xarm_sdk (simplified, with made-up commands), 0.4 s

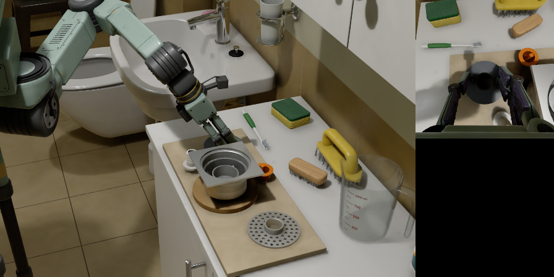R 661 -12 69, 53 3 -85, 6 -100 0, 57. Camera 400 -1213 898, 15 81 -56, 98 -19 -1
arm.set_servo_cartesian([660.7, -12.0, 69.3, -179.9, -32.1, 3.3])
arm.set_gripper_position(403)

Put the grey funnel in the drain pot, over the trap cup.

arm.set_servo_cartesian([659.4, -18.0, 113.6, -179.9, -32.1, 3.8])
arm.set_gripper_position(367)
